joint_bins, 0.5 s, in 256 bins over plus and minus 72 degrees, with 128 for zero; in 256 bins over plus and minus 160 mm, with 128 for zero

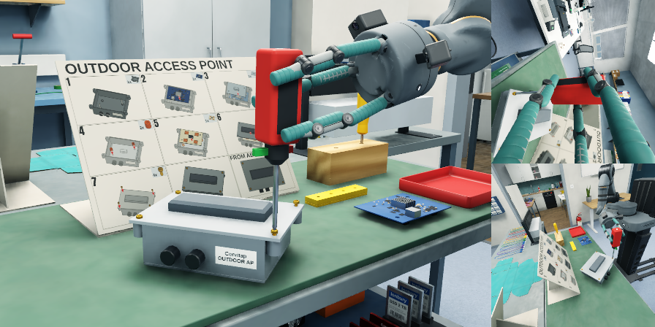R joints 69 -110 37 134 -17 -82 89, 368 312 243, 17 96 -24, -46 29 84, 60. Torso joints 802. Camera -75 696 314, 77 -59 -24, -60 -80 1

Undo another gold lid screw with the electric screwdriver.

128 128 128 128 128 128 128 89 128
